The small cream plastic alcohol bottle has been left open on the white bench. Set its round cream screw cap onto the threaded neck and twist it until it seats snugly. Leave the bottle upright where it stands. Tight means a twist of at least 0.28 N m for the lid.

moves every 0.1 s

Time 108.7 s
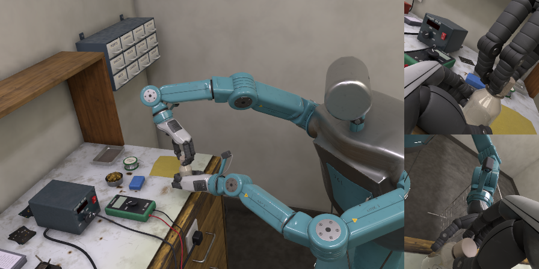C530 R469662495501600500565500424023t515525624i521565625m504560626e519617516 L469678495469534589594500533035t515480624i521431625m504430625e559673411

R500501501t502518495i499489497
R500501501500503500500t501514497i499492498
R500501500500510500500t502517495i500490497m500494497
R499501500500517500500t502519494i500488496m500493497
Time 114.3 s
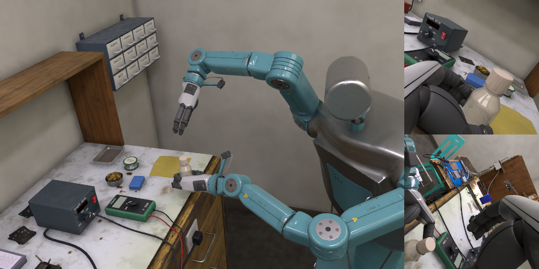C530 R471637504465593487481479404060t514509624i521585625m504584625e549597501 L469678495469534589594500533034t516480624i521431625m504431625e559673412

L500501500t501476494i499516496m500509497
Lt500492499i499505499m500503499e499494498
L500500500t500501500i500499500m500499500
Lt500501500i500499500m500499500e499493498
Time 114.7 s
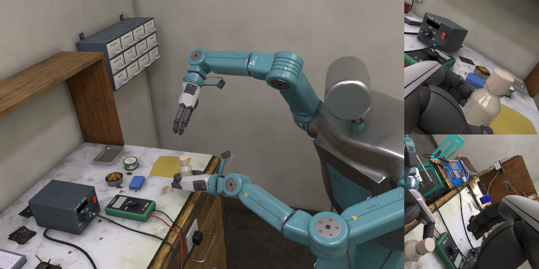C530 R471637504465593487481479404060t514509624i521585625m504584625e549597501 L469678495469534589594499533037t516482625i521430626m504430625e559671411

L500500500t500501500i500498500m500498500
L500499500t500501500i500498500m500498500e499493498
Lt500504500i500494500m500494500e499492498
L500499499t500509500i500489500m500489500
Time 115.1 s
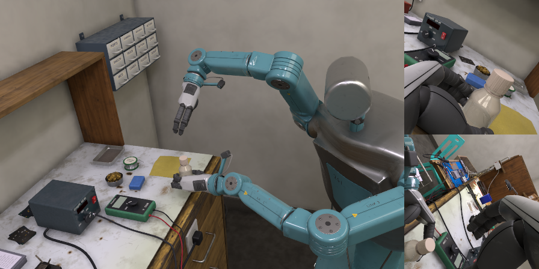C530 R471637504465593487481479404060t514509624i521585625m504584625e549597501 L468678495469534589594499533043t516484625i521427626m504427625e559668410

L502498495t500512500i500485500m500485500
L504496490t499515500i500483500m500483500
L507492481t499516500i500483500m500482500e506492480
L510488473t499511500m500488500e509488472
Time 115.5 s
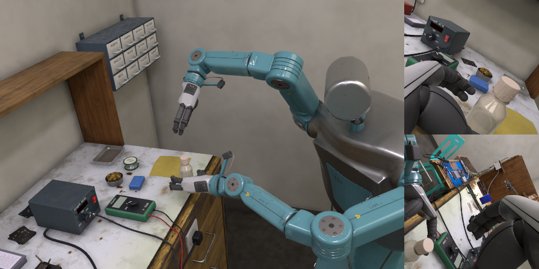C530 R470637504465593487481479404060t514509624i521585625m504584625e549597501 L470676490469534589594499533079t515501625i521407626m504407626e560667406

L512484469
L512482469
L510482473
L509483477
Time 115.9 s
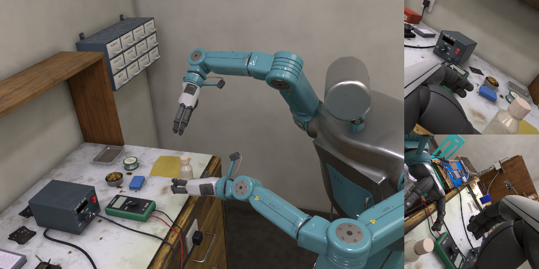C530 R471637504465593487481479404060t514509624i521585625m504584625e549597501 L474669479469534589594499534091t515506625i521401626m504401625e565661393

L506488484
L503492490
L501497496
hold
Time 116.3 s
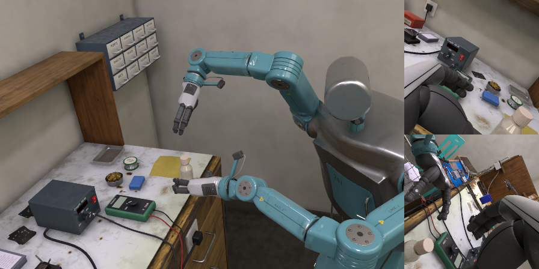C530 R471637504465593487481479404060t514509624i521585625m504584625e549597501 L476665473469534589594499533091t515506625i521401626m504401625e567658389

L500500500
hold
hold
hold
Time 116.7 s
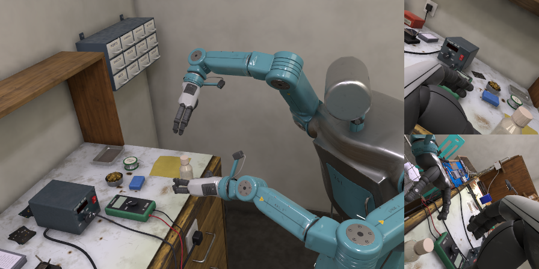C530 R471637504465593487481479404060t514509624i521585625m504584625e549597501 L476665473469534589594499533091t515506625i521401626m504401625e567658389

hold
hold
hold
hold
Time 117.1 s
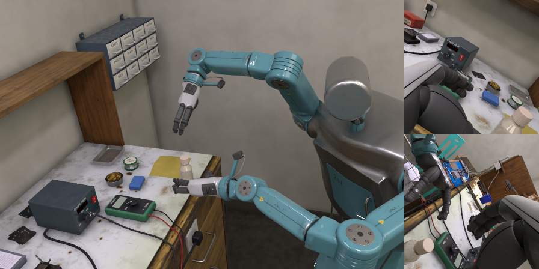C530 R471637504465593487481479404060t514509624i521585625m504584625e549597501 L476665473469534589594499533091t515506625i521401626m504401625e567658389

hold
hold
hold
hold
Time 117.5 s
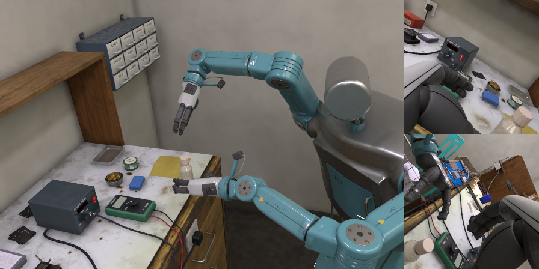C530 R471637504465593487481479404060t514509624i521585625m504584625e549598501 L476665473469534589594499533091t515506625i521401626m504401625e567658389

hold
hold
hold
hold
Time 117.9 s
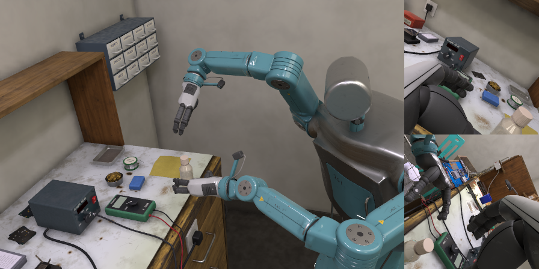C530 R471637504465593487481479404060t514509624i521585625m504584625e549597501 L476665473469534589594499533091t515506625i521401626m504401625e567658389

done
